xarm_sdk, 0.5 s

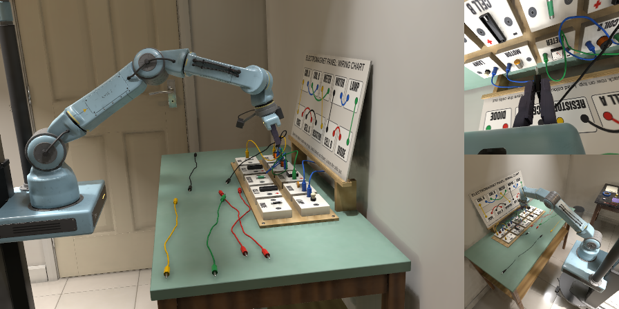R 766 -60 971, 30 -2 -96, 6 100 0, 11. Base. Camera 468 -1476 1304, 11 96 -25, 99 -12 -6
arm.set_servo_cartesian([765.7, -59.8, 971.4, 179.8, 17.2, 176.4])
arm.set_gripper_position(125)
base.move(0.0, 0.0, 0.0)

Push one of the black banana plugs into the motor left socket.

arm.set_servo_cartesian([795.0, -98.9, 904.8, 179.7, 34.1, 177.3])
arm.set_gripper_position(0)
